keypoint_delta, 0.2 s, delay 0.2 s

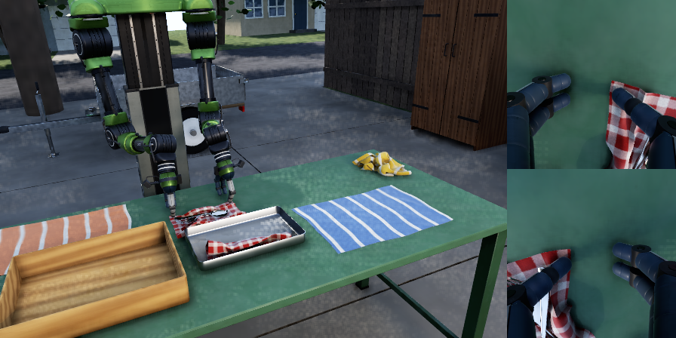R -329 652 1222, -5 99 12, -28 -13 95, 44, tips 0 -30 145, 12 31 147, -12 30 147. L -137 652 1311, -5 99 12, 50 13 -86, 44, tips 0 31 145, 12 -30 147, -12 -30 147. Base. Camera 673, -2 39 92, 100 5 0

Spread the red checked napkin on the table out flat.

R492503504501502498497499506t500497501i500500500m500500500 L502503508502501497498499505t500501500i500500500m500500500 B500500500
